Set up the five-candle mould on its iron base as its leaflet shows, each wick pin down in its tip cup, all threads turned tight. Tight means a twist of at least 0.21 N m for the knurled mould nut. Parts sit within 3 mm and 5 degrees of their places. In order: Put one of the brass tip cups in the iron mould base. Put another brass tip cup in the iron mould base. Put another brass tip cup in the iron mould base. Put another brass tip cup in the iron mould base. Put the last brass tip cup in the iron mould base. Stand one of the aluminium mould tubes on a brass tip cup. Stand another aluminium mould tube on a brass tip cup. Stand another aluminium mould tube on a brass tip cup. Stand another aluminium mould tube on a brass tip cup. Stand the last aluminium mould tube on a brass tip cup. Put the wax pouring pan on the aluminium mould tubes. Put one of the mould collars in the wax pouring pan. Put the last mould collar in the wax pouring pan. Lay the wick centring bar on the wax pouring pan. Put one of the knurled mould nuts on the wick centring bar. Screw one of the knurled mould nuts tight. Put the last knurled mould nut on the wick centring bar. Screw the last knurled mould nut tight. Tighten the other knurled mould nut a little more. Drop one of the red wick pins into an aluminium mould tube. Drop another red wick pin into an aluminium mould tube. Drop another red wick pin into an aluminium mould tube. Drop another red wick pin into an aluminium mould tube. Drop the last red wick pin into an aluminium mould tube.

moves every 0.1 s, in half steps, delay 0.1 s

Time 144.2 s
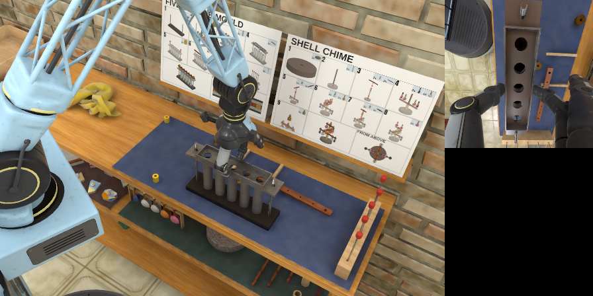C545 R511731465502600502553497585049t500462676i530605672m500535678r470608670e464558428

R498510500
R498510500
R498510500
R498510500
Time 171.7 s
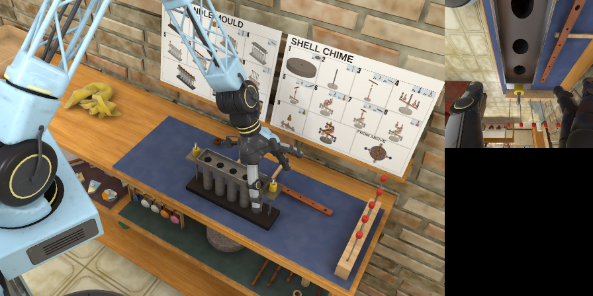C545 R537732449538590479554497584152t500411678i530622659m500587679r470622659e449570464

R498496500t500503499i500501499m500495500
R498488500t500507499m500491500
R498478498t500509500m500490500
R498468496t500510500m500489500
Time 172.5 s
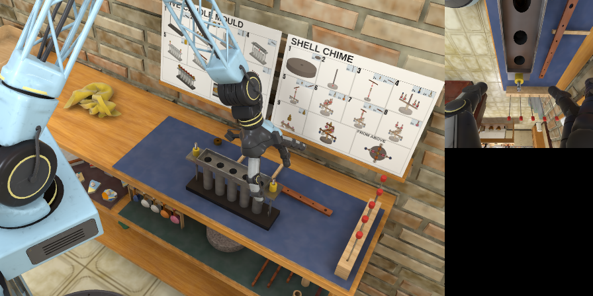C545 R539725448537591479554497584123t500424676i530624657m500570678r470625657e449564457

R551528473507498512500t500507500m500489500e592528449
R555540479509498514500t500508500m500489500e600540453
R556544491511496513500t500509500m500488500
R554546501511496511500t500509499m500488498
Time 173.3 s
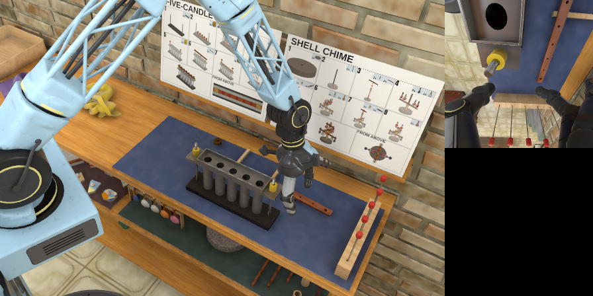C545 R559740446522597488551499586078t500440676i530624657m500541672r470625657e479575438

R530556537511498511500t500510498m500490493
R522556541508500510500t500511493m500497498
R510554546508502510500t500511488m500497500
R499548552508502510500t500511484m500497500
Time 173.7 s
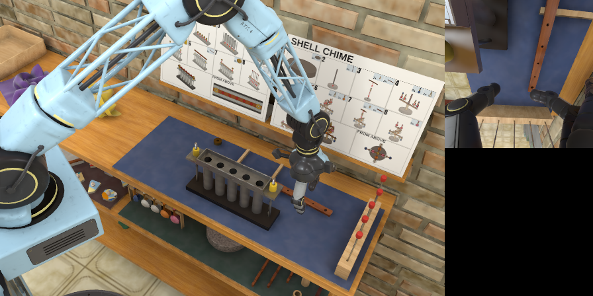C545 R566752453514599494551498586054t500452674i530624657m500530660r470625657e492587433

R487540553510502509500t500510488
R475530555510502507500t500509493m500497500
R465520556508502508500t500508498
R459512554506504506500t500496505i500500501m500498499r500499501
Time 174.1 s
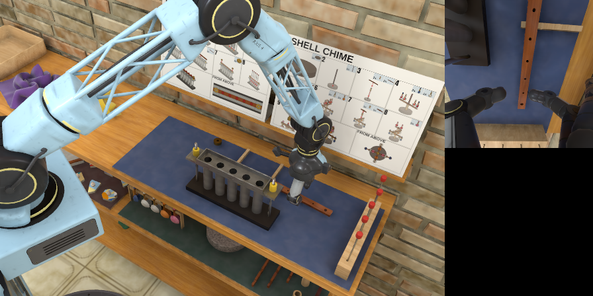C545 R564760464507600499552497585038t500466658i530624657m500527660r470625657e497595433

R464510542506504506500t500496504i500496503m500495498r500496504
R471510529t500496500i500500501m500500499r500499500
R483510515t500502497m500501500r500501499
R490508507m500502501r500502498
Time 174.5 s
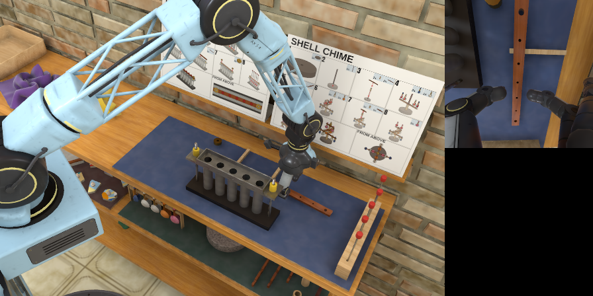C545 R557763473503600503554496584036t500465661i530622659m500524659r470622659e497597436

R496504502502500500500i500501499
Rt500503500m500501501
R498502498t500502500m500499500
Rt500504499i500498502m500496499r500501499
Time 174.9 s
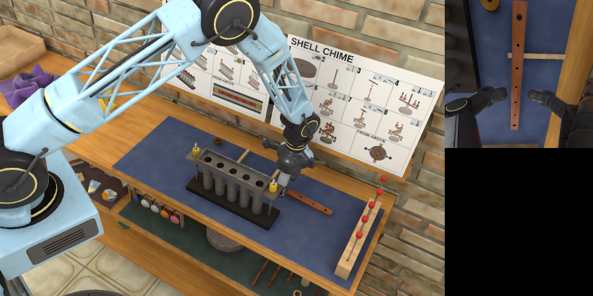C545 R556764475503600504554496584036t500467658i530624657m500526660r470622660e497597436

Rt500503500i500501500m500501500r500503497
Rm500501500r500504496
hold
hold
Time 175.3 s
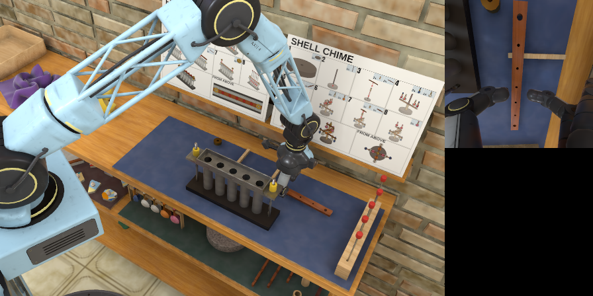C545 R556764475503600504554496584032t500470658i530625657m500526660r470621660e497597436

R498506498r500503497
R498512496
R498522496498500502500
R498526496r500503497
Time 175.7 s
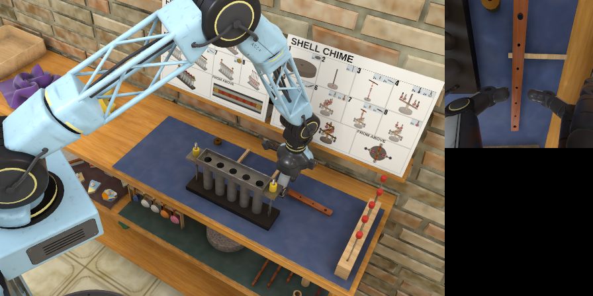C545 R556765474503600504554496584032t500471658i530624658m500526660r470620661e498598436

R498526498
R498516500
R498508500r500503497
hold
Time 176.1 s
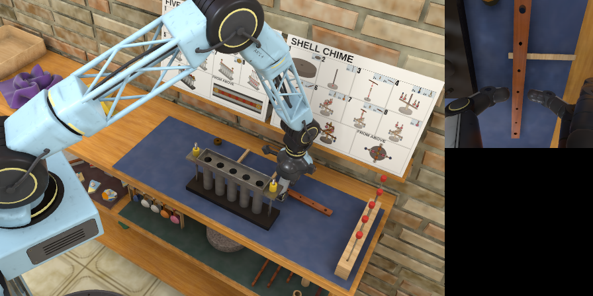C545 R556770474501600503554497584032t500471658i530624658m500526660r470619662e500602437

Rr500503497
Rr500503497
Rt500502500i500501499m500499501r500507494
Rt500505500m500496501
Rm500495500
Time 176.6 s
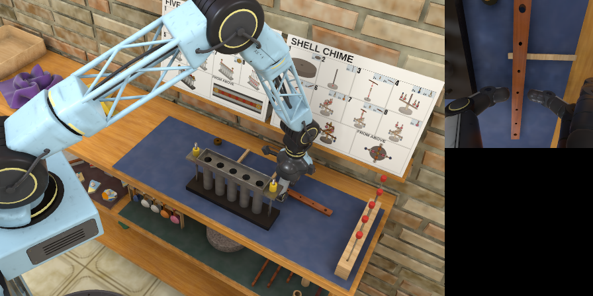C545 R556770474502600503554497584032t500471658i530624658m500526660r470617663e500602437

Rt500504500m500495500
Rt500503500m500495500
Rt500503500m500495500
Rt500503500m500495500
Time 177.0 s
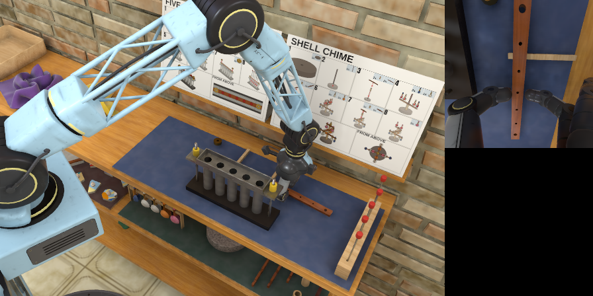C545 R556770474502600503554497584023t500475658i530623658m500521660r470624658e500602437

Rt500504500m500495500
Rt500504500m500495500
Rt500500499m500499499
Rt500502498i500499500m500495497r500499501
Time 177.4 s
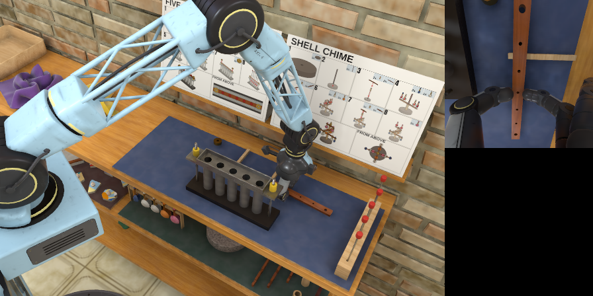C545 R556770474502600503554497584015t500478659i530623658m500516661r470624658e500602437

Ri500498502r500497503
Rt500504498i500497503m500494497r500496504
R498494498i500498502m500493497r500495504
R502484494t500505498i500497503m500492497r500495504
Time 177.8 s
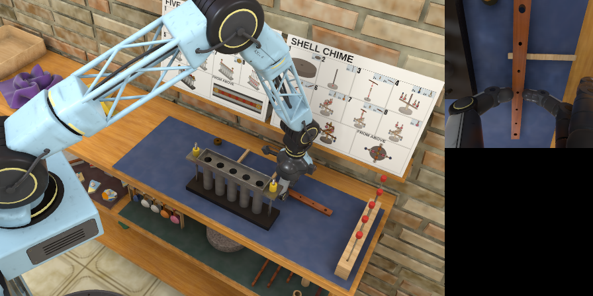C545 R556770474502600503554497584014t500478658i530619662m500516660r470622659e500602437

R511468483500500502500i500496503m500491496r500496503
R520456469500498504500t500506497i500496503r500498502
R531448448500498504500t500507497i500495504m500490495r500499501
R535444434498500506500i500494504m500489494r500499501
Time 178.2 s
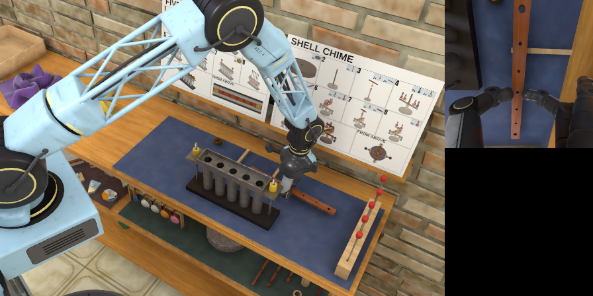C545 R557766472501600503554497584014t500478658i530616665m500516661r470613667e499598433

R526440427496504506500t500508496i500494504m500488494r500498502
R512434427496506504500
R493424440496506502500i500495503m500487493r500497502
R478412459496508500500i500494504r500497502
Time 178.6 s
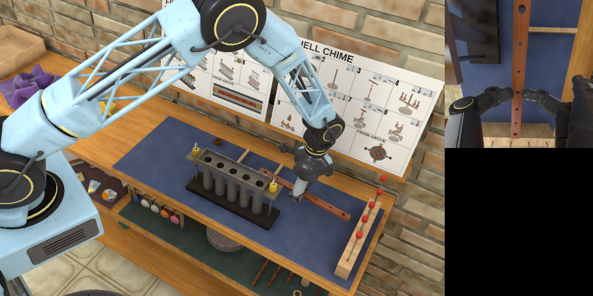C545 R564752457497600501555501583014t500478659i530609669m500516661r470611668e498591422

R469406484
R458404502498506498500i500495502
R449408515498504498500i500499501
R439416523498500498500i500499500
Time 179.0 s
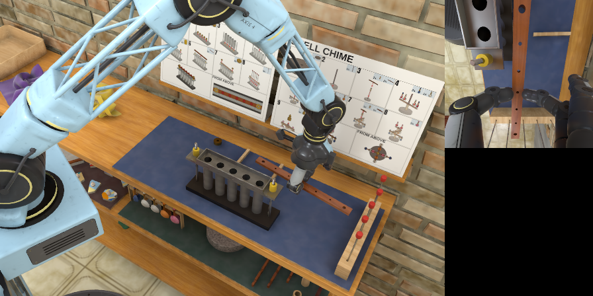C545 R558733452498600500559501581014t500478659i530603673m500516661r470606671e488576419

R425432530498496496500i500497501
R414448532498496496500i500501499
R404464533498496496500i500498501
R397478531498494496500i500496501
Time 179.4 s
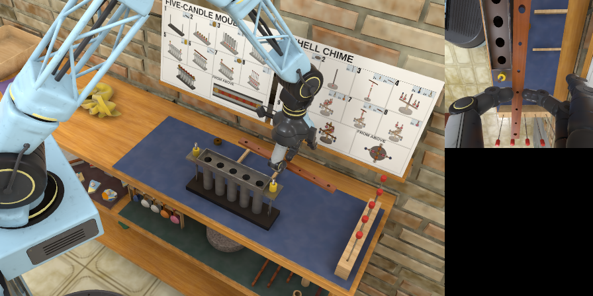C545 R544719457501600499558500581014t500478659i530600674m500516661r470606672e472562420

R395494529500494496500i500496502
R395504529500494496500
R407516525500496498500i500497501
R421526520500496498500
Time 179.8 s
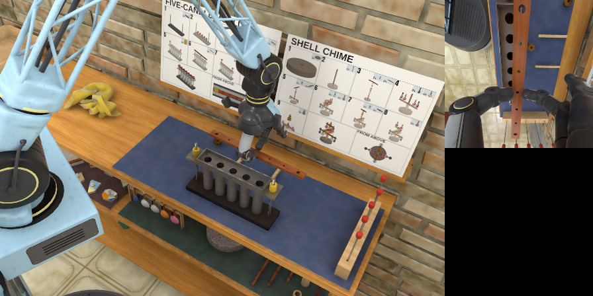C545 R523716463505600499555498583014t500478659i530598675m500516661r470606672e459554424

R446530511
R468526506
R486518503
R494510500
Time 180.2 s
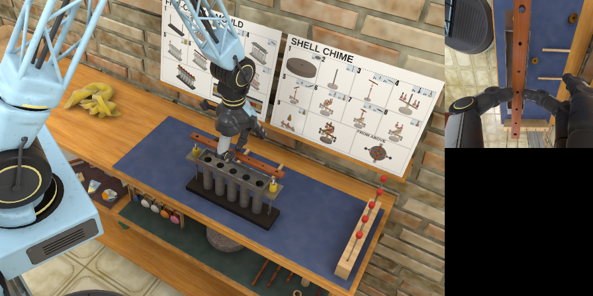C545 R512721466506600499554498584014t500478659i530594676m500516661r470606672e455553428

hold
hold
hold
hold
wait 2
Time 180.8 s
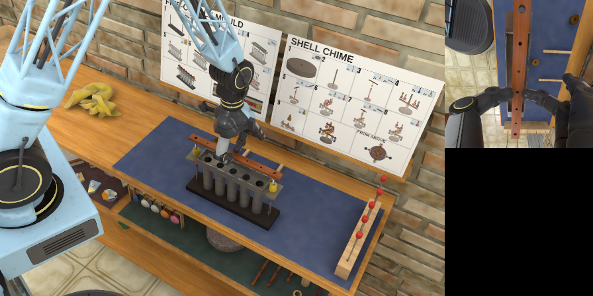C545 R511722466506600499554498584014t500478659i530594676m500516661r470606672e456554429

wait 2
R498502498502498500500
R498504496
R500506496
R500506496
R498508498
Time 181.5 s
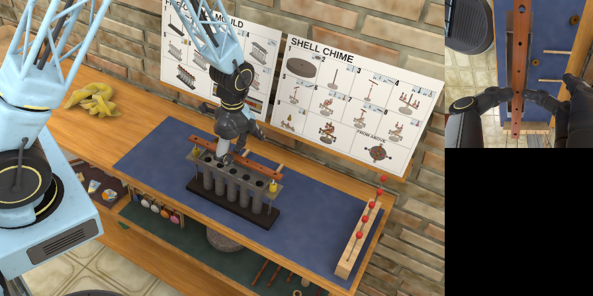C545 R511723466506600500553497585014t500478659i530594676m500516661r470606672e457554428

R498508498
R498508500
R498508500
R496508498
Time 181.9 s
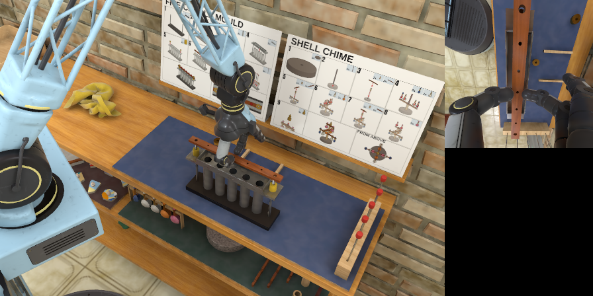C545 R512724466506600500553497585014t500478659i530594676m500516661r470606672e458555429

R498508498
R498510500
R498510500
R498512500
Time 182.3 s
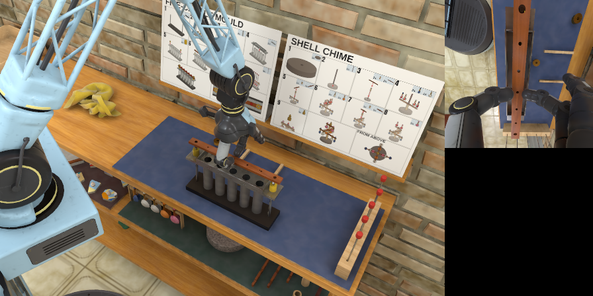C545 R511726466506600500553497585014t500478659i530594676m500516661r470606672e459555430

R498510498
R498512498
R498512500
R498512500
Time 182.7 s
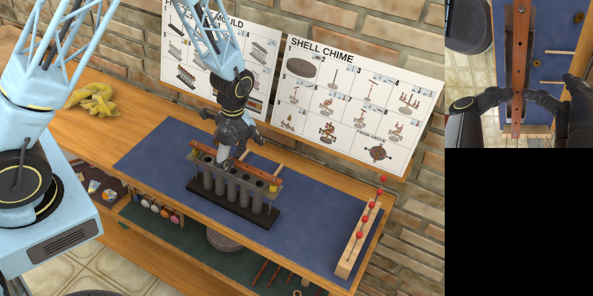C545 R511728466506600500553497585014t500478659i530594676m500516661r470606672e460557431

R498512500
R498512498
R498510498
R498512498
